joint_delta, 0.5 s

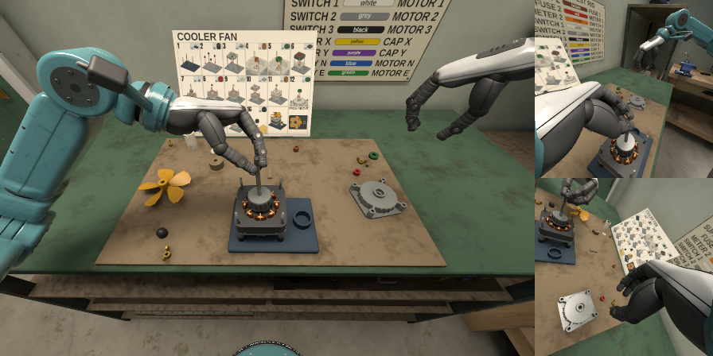R joints 149 70 -115 109 115 -66 -8, 497 -287 203, 0 0 -100, 71 71 0, 30, tips 15 24 124, 24 69 126, 6 69 125. L joints 72 35 -37 120 95 -73 49, 419 20 188, -48 -58 -66, -76 65 -2, 0, tips 15 -38 124, 24 -54 125, 6 -54 125. Torso joints 188. Base. Head 0 48. Camera 200 0 399, 67 0 -74, 0 -100 0

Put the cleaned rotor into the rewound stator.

R500500500500500500500501t500500500i500500500m500500500 L486503497503493507491499t503485494i498507498m500506497 B500500500
